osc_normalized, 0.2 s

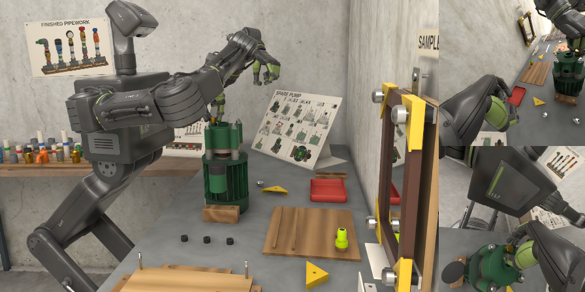R 299 3 283, 0 0 -100, -92 38 1, 24, tips 15 28 124, 24 66 126, 6 66 125, -10 40 66, -21 39 60. L 372 298 337, 0 -26 -97, -82 55 -15, 8, tips 18 -30 106, 18 -64 108, 6 -44 74, -10 -40 66, -22 -39 60. Base. Camera 723 -1034 487, -36 90 -25, 93 36 -5

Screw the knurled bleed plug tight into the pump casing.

[0.000, 0.000, 0.000, 0.004, -0.006, 0.626, 0.74, 0.000, 0.015, 0.000, 0.000, -0.022, 0.000, 0.000, -0.015, 0.000, 0.000, 0.000, 0.000, 0.000, 0.000, 0.000, 0.000, 0.000, 0.000, 0.000, 0.000, 0.000, 0.82, 0.000, 0.000, 0.000, 0.000, 0.000, 0.000, 0.000, 0.000, 0.000, 0.000, 0.000, 0.000, 0.000, 0.000, 0.000, 0.000, 0.000, 0.000]
